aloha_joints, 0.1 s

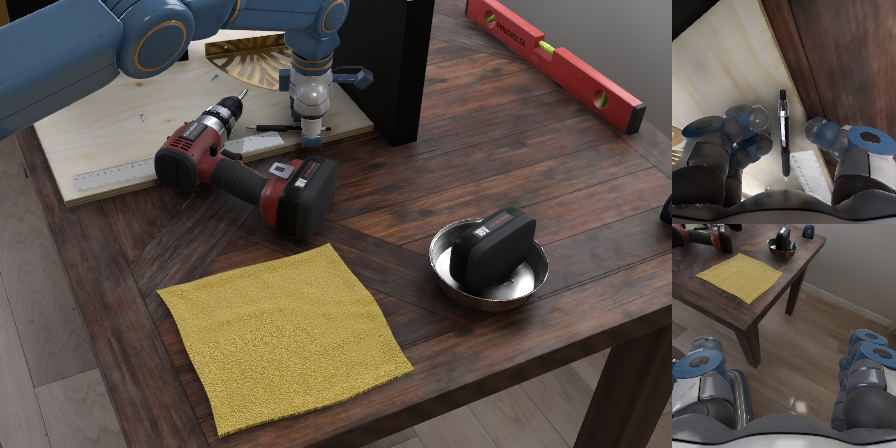R joints 2 21 -4 139 91 40 -77, 393 -34 947, 34 81 -49, 94 -33 10, 115, tips 0 -72 116, 15 70 117, -15 70 117. L joints 54 58 -30 41 11 60 46, 282 772 790, -7 15 -99, 40 -90 -17, 30, tips 0 30 108, 15 -22 110, -15 -22 110. Torso joints 107. Camera 642 -267 1546, -21 72 -66, 95 32 4
[0.941, 1.011, -0.522, 0.708, 0.194, 1.045, 0.806, 0.26, 0.000, 0.030, 0.108, 0.015, -0.022, 0.110, -0.015, -0.022, 0.110, 0.040, 0.358, -0.064, 2.430, 1.585, 0.691, -1.344, 1.00, 0.000, -0.072, 0.116, 0.015, 0.070, 0.117, -0.015, 0.070, 0.117, 0.107]

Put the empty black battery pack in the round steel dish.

[0.934, 0.989, -0.526, 0.713, 0.189, 1.059, 0.805, 0.25, 0.000, 0.026, 0.109, 0.015, -0.023, 0.110, -0.015, -0.022, 0.110, 0.040, 0.358, -0.064, 2.430, 1.584, 0.691, -1.344, 1.00, 0.000, -0.072, 0.116, 0.015, 0.070, 0.117, -0.015, 0.070, 0.117, 0.107]
